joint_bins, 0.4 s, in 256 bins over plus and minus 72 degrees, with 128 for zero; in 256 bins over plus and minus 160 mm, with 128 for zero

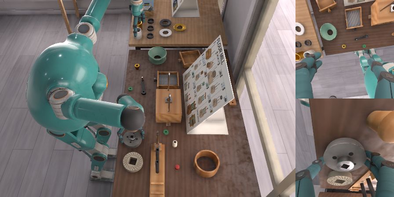R joints 117 50 -118 137 73 -75 96, 320 -199 22, 11 -34 -93, 96 30 0, 92, tips 0 -55 146, 12 55 147, -12 54 147. L joints 105 100 -48 119 -58 110 -48, 348 321 346, 1 0 -100, -21 -98 0, 115, tips 0 67 146, 12 -65 147, -12 -65 147. Torso joints 431. Base. Camera 469 -874 1221, -5 62 -79, 100 3 -3

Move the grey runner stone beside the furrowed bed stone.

128 128 128 128 127 128 128 189 128 103 130 128 149 129 128 150 129 128 128 128 128 128 128 128 232 128 128 128 128 128 128 128 128 128 128 128 128 128
